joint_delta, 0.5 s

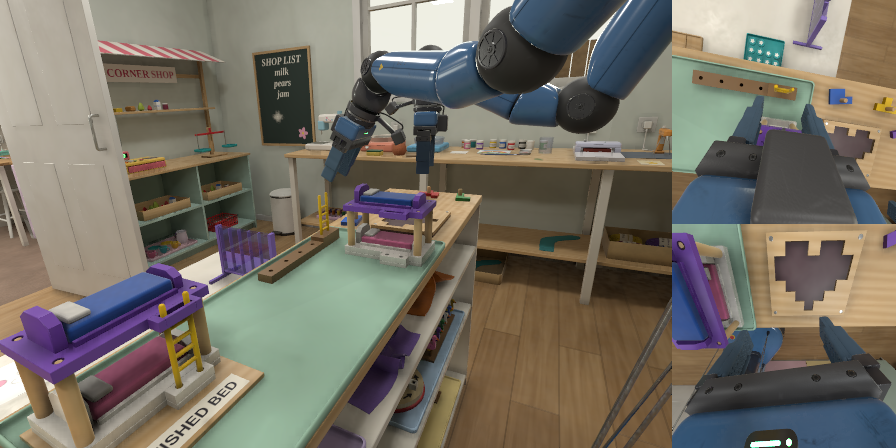R joints 7 19 95 0 -114 159, 539 -271 171, 1 1 -100, 24 -97 0, 94. L joints -33 40 57 -18 -74 39, 676 -91 179, 48 4 -87, 7 -100 0, 56. Torso joints 745. Camera 220 589 329, 53 -78 -32, -83 -55 -5

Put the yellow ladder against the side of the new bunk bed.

L501499462461579526497
